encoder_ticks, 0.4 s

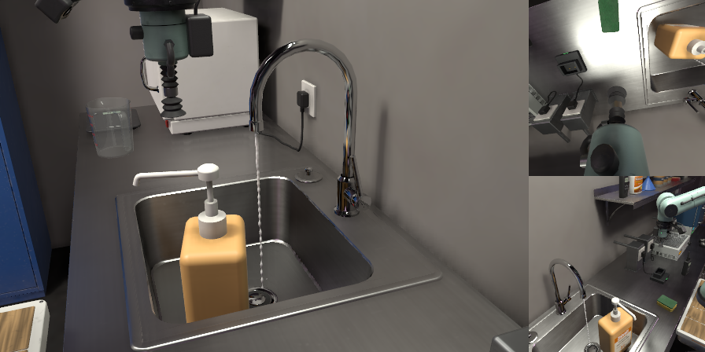R joints -7 -12 24 124 5 67 28, 549 59 354, 0 -1 -100, 0 100 -1, 40. Camera 494 -406 485, 27 88 -40, 95 -31 -3
1973,1912,2325,3464,2106,2809,2371,40

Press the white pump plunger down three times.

1923,2036,2421,3405,2056,2749,2542,40
